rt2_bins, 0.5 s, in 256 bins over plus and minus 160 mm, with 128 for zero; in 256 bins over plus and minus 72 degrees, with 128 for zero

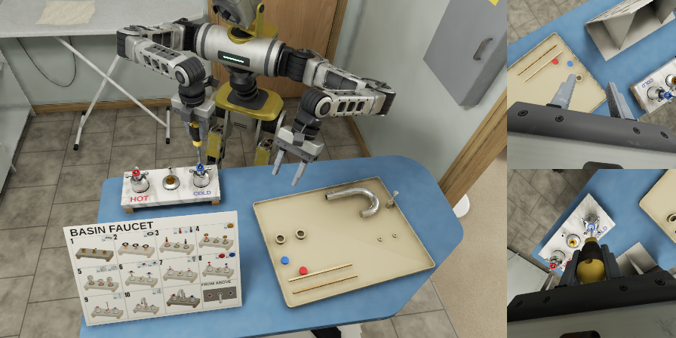R 445 25 293, 0 0 -100, 4 100 0, 31. L 498 319 296, 46 -11 -88, -24 -97 0, 50. Base. Camera 1108 427 1040, -61 -20 -76, -36 93 5

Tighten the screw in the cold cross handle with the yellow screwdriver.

0 128 129 121 127 128 162 205 128 128 128 128 128 128 138 128 128 128
